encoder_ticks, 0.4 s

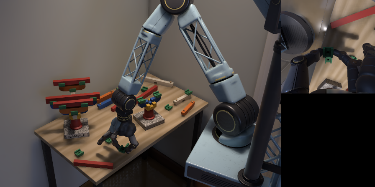R joints 23 38 38 133 -61 26 68, 523 84 66, 3 0 -100, 100 -3 3, 26, tips 0 -26 175, 30 111 167, 0 23 177, -30 110 168. Torso joints 470. Camera -102 1186 1226, 36 -74 -56, -89 -45 1
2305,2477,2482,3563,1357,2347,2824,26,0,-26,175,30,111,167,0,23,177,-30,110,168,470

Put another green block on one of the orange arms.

2320,2414,2437,3608,1436,2308,3018,11,0,-6,168,30,98,175,0,-8,163,-30,97,174,469
